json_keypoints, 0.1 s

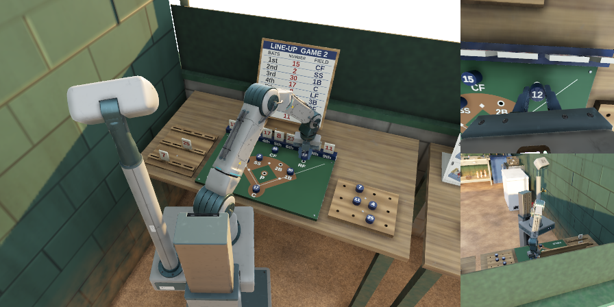R 493 -367 856, 0 0 -100, -24 -97 0, 30. Base. Camera -600 -130 1990, 70 7 -71, 4 -100 -5
{"arm": {"points": [492.3, -367.6, 976.4, 498.8, -342.9, 856.5, 486.9, -391.6, 856.3]}, "base": [0.0, 0.0, 0.000]}

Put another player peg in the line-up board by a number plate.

{"arm": {"points": [492.1, -367.3, 973.8, 495.0, -356.8, 853.8, 490.1, -377.0, 853.7]}}
